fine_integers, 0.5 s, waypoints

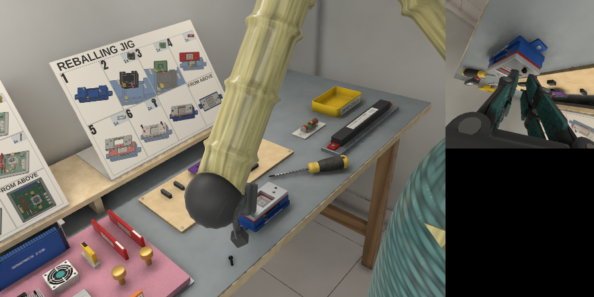R 510 10 73, 48 -63 -62, 79 61 -1, 15. Camera 32 380 570, 70 -48 -53, -60 -79 -9
51008,1034,7325,10020,20517,-4996,1542

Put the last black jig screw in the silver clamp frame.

49492,3943,9422,9665,23309,-3322,1731
